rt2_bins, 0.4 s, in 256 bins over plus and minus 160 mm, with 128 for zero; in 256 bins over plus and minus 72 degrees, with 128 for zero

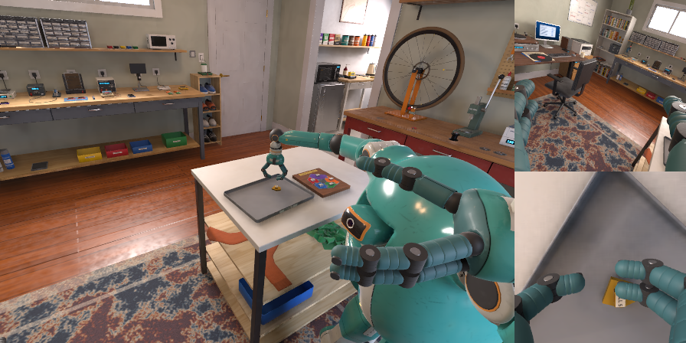R 301 -692 36, -1 0 -100, -98 22 1, 27, tips 0 -23 129, 12 21 130, -12 21 130. L 308 290 539, 90 -43 -7, -40 -88 24, 126, tips 0 75 145, 12 -74 147, -12 -74 147. Base. Camera 425 523 693, -3 -89 -45, -100 1 5

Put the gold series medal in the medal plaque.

0 122 150 128 128 128 128 200 128 128 128 128 128 128 128 128 128 128 128 128 128 128 128 0 128 128 128 128 128 128 128 128 128 128 128 128
